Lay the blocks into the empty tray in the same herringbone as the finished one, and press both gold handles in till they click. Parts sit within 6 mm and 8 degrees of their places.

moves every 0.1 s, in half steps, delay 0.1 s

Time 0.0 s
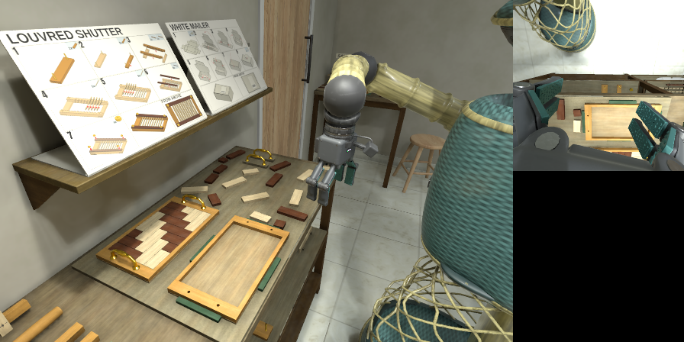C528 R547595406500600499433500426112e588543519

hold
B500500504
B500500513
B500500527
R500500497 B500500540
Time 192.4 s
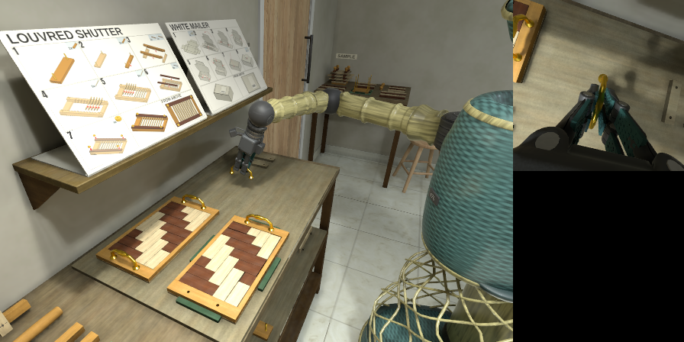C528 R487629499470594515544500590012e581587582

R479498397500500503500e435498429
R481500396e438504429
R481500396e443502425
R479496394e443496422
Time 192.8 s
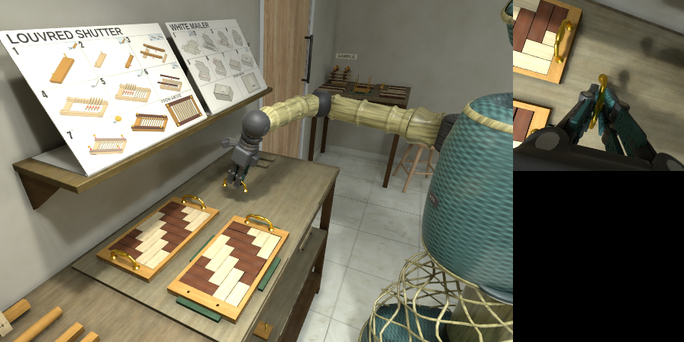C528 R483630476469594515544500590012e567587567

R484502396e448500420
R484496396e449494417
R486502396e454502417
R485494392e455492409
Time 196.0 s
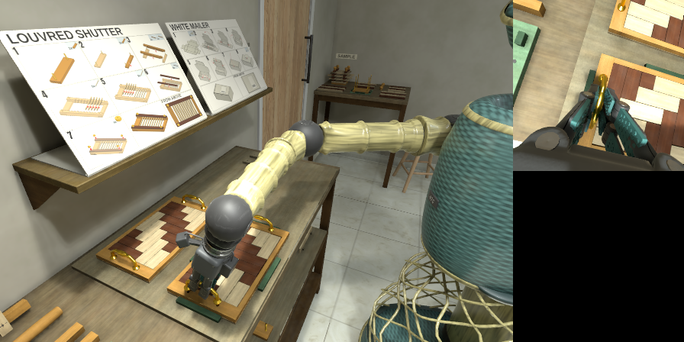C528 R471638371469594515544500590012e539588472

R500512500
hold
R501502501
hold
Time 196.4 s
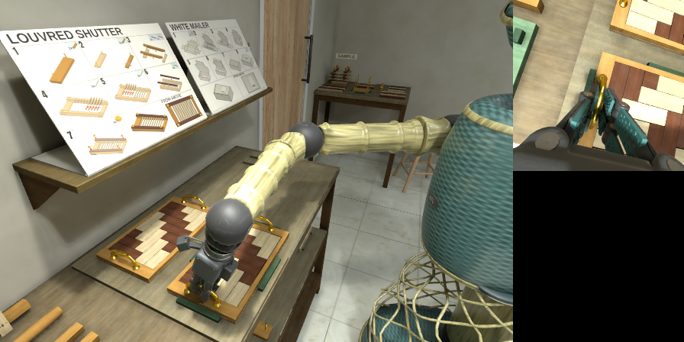C528 R471640371469594515544500590012e539589472

hold
R500500500500500500510
R500500500500500500509
hold
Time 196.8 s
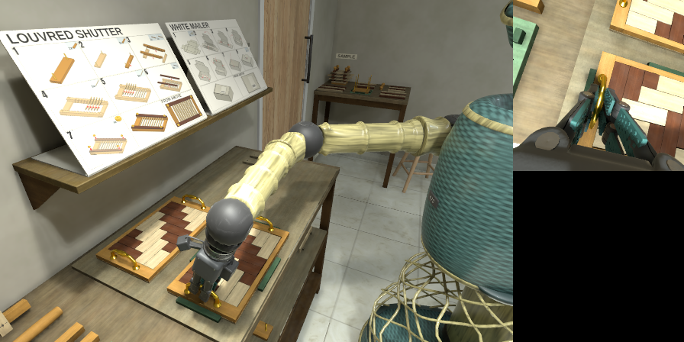C528 R471640371469594515544501590018e539589473

hold
R500498500500500497500
R501488499495500488500
R500480500488500478500
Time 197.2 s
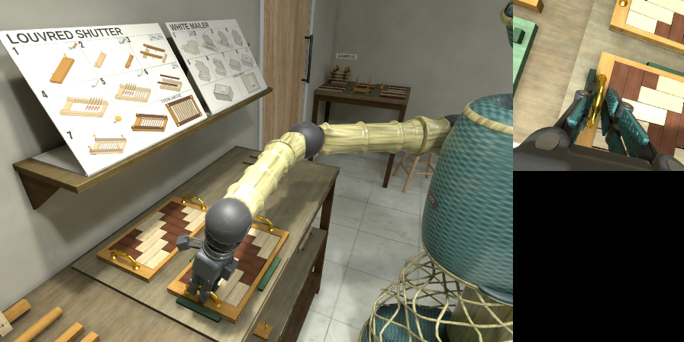C528 R471639371470594514544500590021e539589472

R499480501486498472500
R499486501487500471500
R499486499487500471500
R499484499487500474500
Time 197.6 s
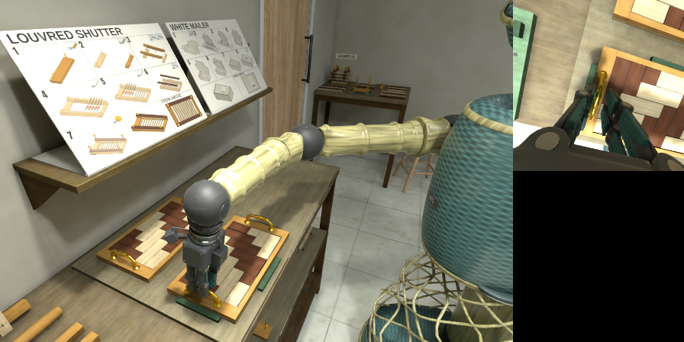C528 R471635371490599505544500590021e539590471

R500488503491500484500
R500496503
hold
hold
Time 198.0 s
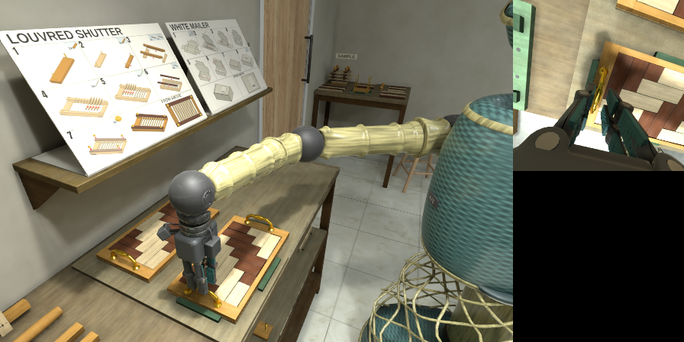C528 R471633372500600499544501590021e539591470

R500500500501500501479
hold
hold
hold
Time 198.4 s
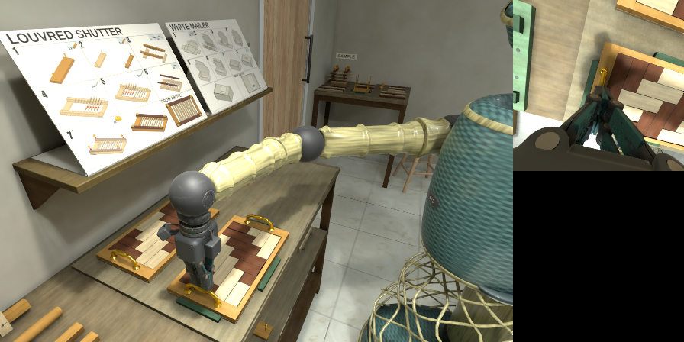C528 R471634372500600500544500590000e539591470

R501502499
R501510499
R500512500
hold
R500502500
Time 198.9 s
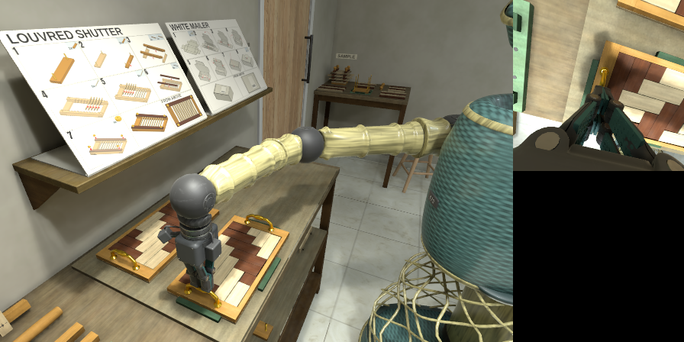C528 R471635371499600500544500590000e539592470

hold
R499502501
R500504503
R500508500
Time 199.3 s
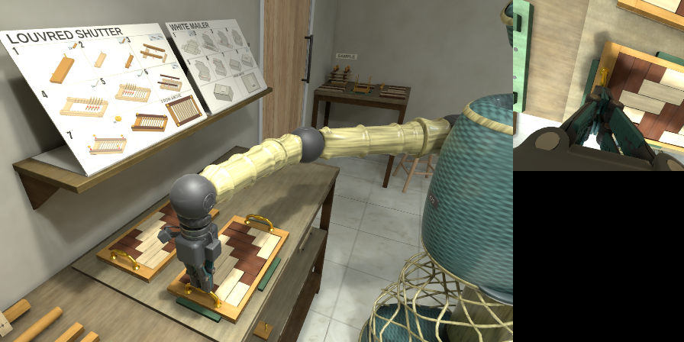C528 R471635372499600500544500590000e539592470

R500516500
R500524500
R499532501
R499538501
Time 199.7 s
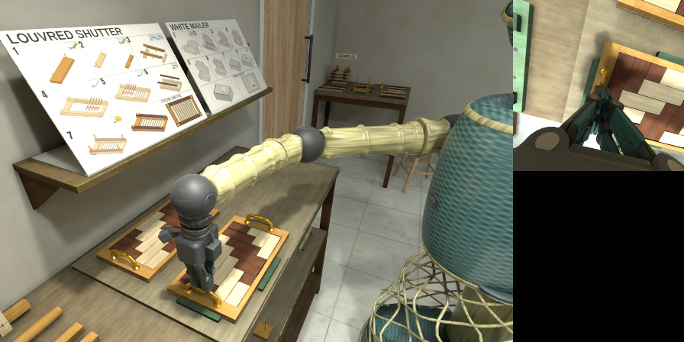C528 R471635372499600500544501590000e539592470

R499542501
R499544501
R499542501
R499532501
R499520501
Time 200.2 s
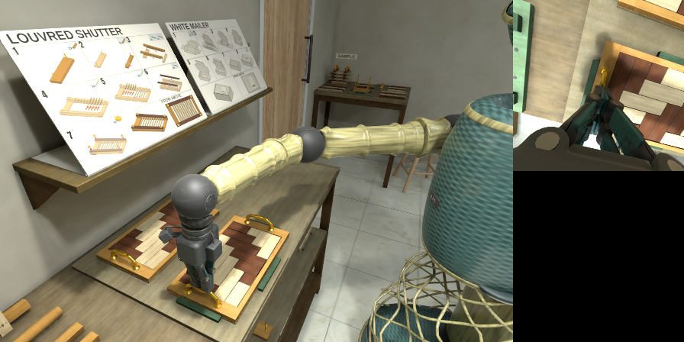C528 R471636372499600499544502590000e539592470

R499508501
R499500501
R499500501501500499500
hold
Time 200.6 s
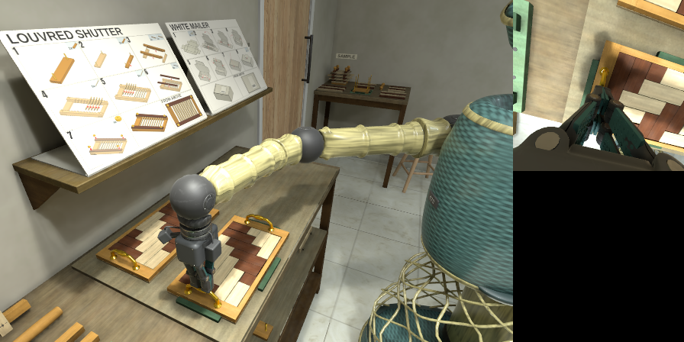C528 R471635372500600500544500590000e539592470

R500500500
hold
R501496499500500500540
R501484499500500500540
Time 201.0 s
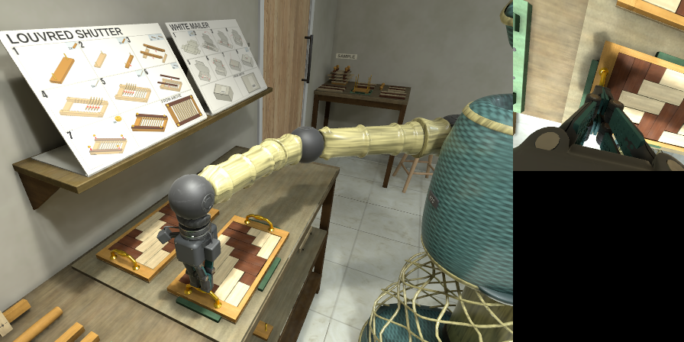C528 R471635372500600500544500590000e540592469

R501470501500500500540
R506454513500500500539
R513442526e497482530
R521438541e496472549
